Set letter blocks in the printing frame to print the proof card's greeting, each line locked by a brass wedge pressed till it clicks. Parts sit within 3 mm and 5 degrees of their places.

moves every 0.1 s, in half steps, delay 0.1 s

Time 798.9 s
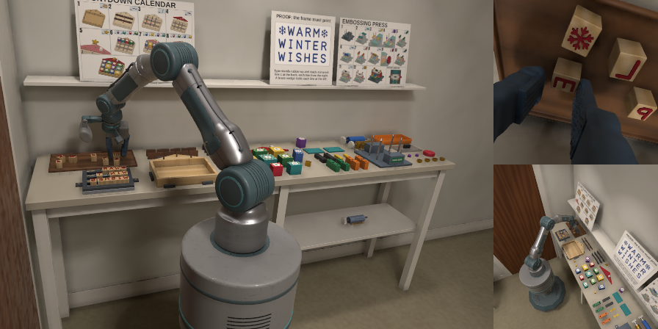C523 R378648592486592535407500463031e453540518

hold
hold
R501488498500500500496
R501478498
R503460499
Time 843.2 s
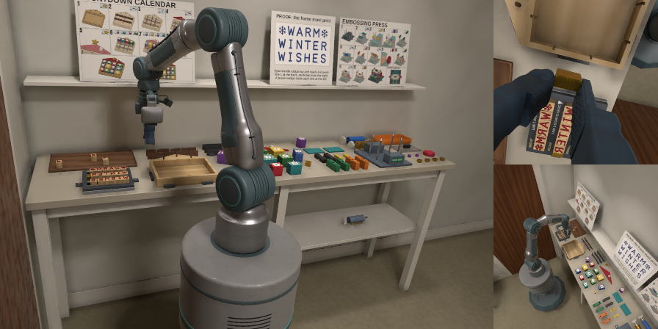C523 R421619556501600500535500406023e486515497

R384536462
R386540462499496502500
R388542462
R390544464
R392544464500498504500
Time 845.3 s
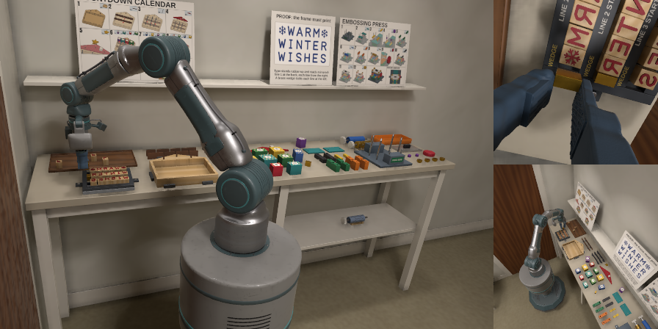C523 R371640540500600500539500408023e449536503

R503516499
R504506500
R506500500
R506502500
R504508500
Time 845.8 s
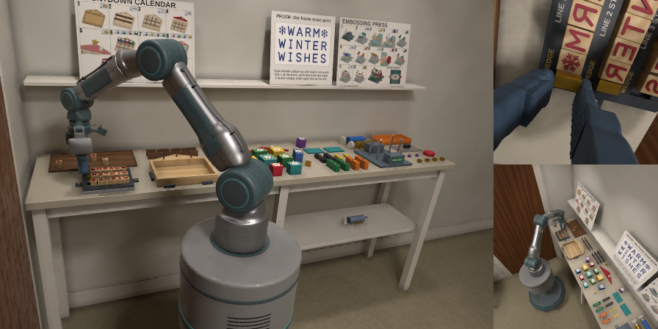C523 R371645540501600498538498407023e447538504

R503510499
R503506499
R503502499
hold
hold
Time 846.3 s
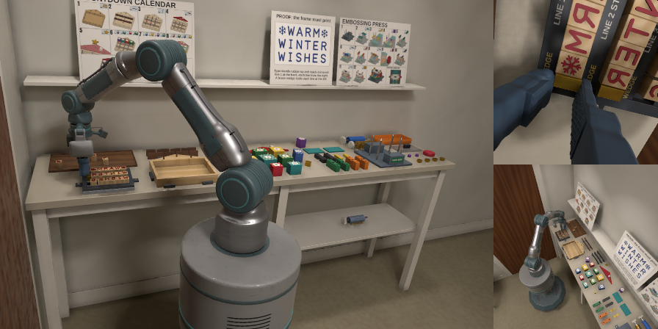C523 R371647540501600498538498407023e446538505

hold
R503496499500500500510
R503496497500500500504
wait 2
R503494499
R503490499
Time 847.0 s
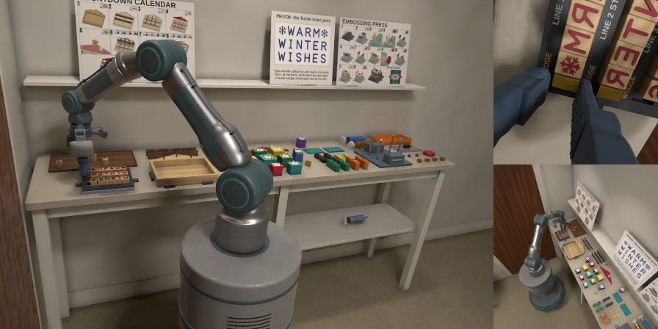C523 R371647540501600498538498407027e447538504

R503480499
R503468499
R500466506504500501500
R493474523506498502500
R491492527503498503500
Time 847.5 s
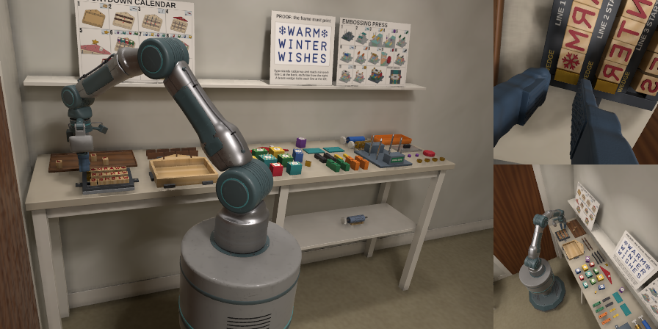C523 R371642541501600499538499407027e448537504

R496508516
R499516502
R502514496502500501500
R503514497
R503514497
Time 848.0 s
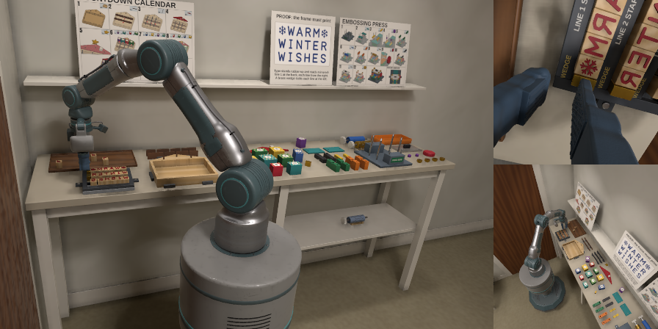C523 R370643545499600501539501408027e447538505

R503518497
hold
hold
R503516497
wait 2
R503502497
R503488497
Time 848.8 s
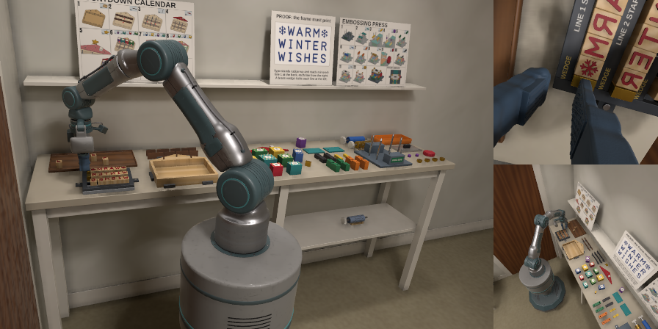C523 R370644545499600501539501408027e447539505

R503470497
R511454500500502500504
R552462515500516500500
R599480532500530500500
R627490542499538502500
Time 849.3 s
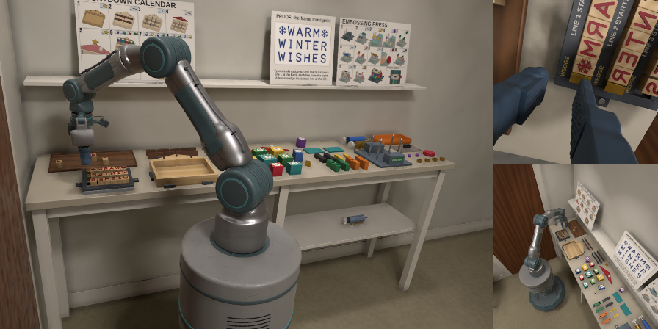C523 R374638546500600501535501406031e451535505

R628492541500540500500
R626494540500540498500
R626494540500540498500
R625494543500540500500
R626494544500538498500
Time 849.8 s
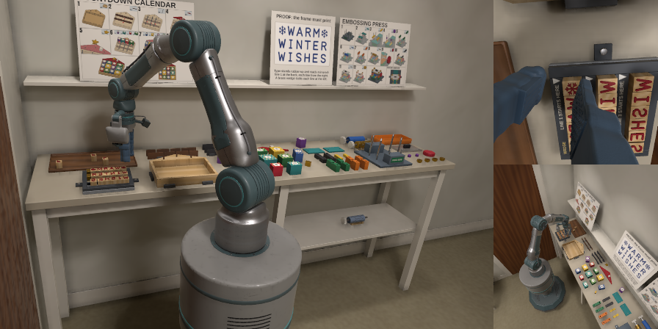C523 R406636557499600501500501400031e470523505

R628494542500538498500
R625494542502540498500
R626494542502540498500
R626496544501538498500
R626496545499538498500
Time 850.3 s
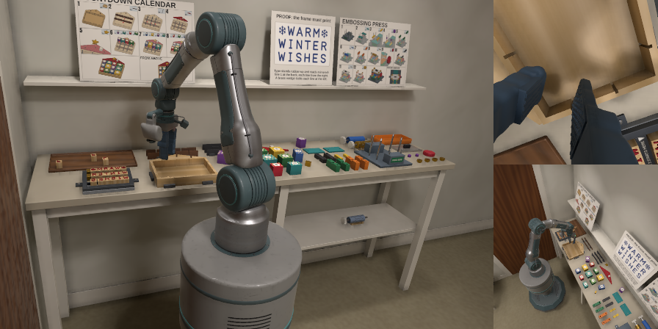C523 R438636568499600501466500406031e486518505

R626496546499540498500
R627496545501540497500
R628496544502538496500
R626496545500538497500
R626498545502538499500
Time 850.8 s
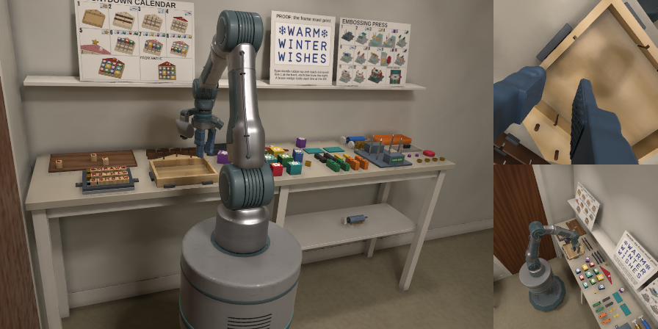C523 R471635579499600500436500424031e498516507

R626498548501540499500
R626498547501540496500
R625498547501538496500
R625500546501538498500
R626500545501538498500
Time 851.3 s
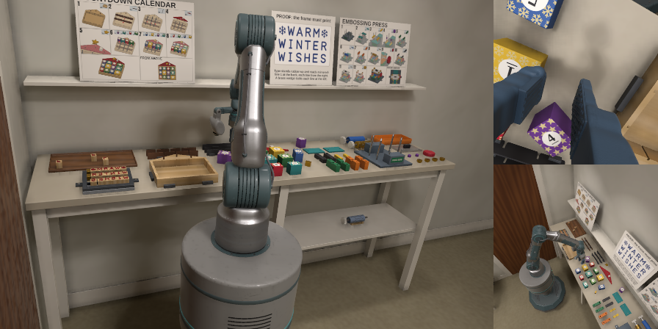C523 R503635591500600500413500450031e508518513

R626500546501538498500
R626500547501538496500
R624500545501538496500
R625500546501538496500
R624500547500538498500
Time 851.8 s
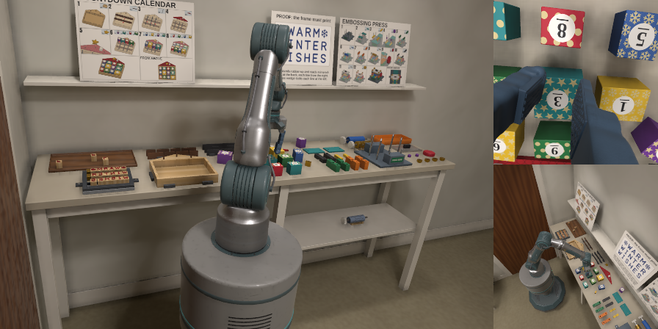C523 R535636603500600500401500483031e520523522

R624500546500538498500
R621500545500536498500
R606502540500532498500
R588502531502526498500
R558500521502518498500
